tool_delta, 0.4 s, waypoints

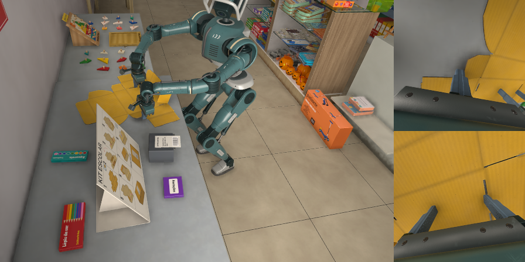R -279 957 1446, 0 100 0, -45 0 89, 109. L -212 942 1186, -15 96 24, -52 -28 81, 0. Base. Camera 972, 4 65 76, 100 -7 0

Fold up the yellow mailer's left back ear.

R497503520499498499501 L501525488476500500501 B500500500
